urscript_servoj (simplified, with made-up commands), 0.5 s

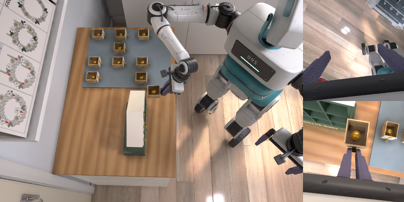R joints 97 42 -91 120 -104 100 -65, 447 -208 997, 29 -24 -93, -62 -78 1, 11. L joints -16 130 39 103 131 -95 35, 376 315 1184, 0 0 -100, 0 -100 0, 128. Torso joints 381. Base. Camera 801 175 2126, -23 -31 -92, -76 65 -3
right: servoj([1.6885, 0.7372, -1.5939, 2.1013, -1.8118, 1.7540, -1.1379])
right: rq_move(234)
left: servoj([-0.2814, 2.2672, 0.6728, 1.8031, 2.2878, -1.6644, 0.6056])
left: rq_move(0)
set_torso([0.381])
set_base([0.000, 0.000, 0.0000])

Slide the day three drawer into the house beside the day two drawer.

right: servoj([1.7016, 0.4216, -1.5710, 1.7579, -1.8035, 1.7540, -1.1908])
right: rq_move(255)
left: servoj([-0.2814, 2.2672, 0.6732, 1.8032, 2.2886, -1.6643, 0.6061])
